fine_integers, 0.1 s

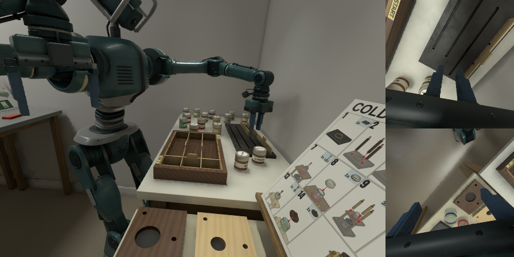R 258 -361 263, -1 0 -100, 26 97 0, 110. L 583 226 116, -1 -1 -100, 74 67 -1, 23. Base. Camera 649 -575 347, -39 86 -32, 90 43 5
25843,-36086,26308,-4098,-31087,23,11000,58310,22600,11598,-12717,-28693,125,2350,0,0,0

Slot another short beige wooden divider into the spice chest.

25842,-36092,26285,-4095,-31081,23,11000,60556,26359,11298,-15079,-27595,33,2350,-2,1,0
